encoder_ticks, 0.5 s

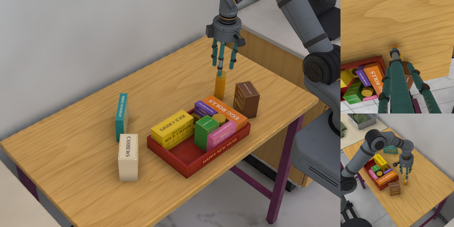R joints 14 -9 43 90 -14 54 -49, 629 -76 149, 1 0 -100, 51 -86 1, 59. Torso joints 836. Base. Camera -321 1092 1216, 54 -52 -66, -68 -73 2
2212,1941,2540,3075,1886,2657,1486,59,836,0,0,2048

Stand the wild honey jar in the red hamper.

2213,1941,2592,3089,1914,2581,1502,54,836,0,0,2048
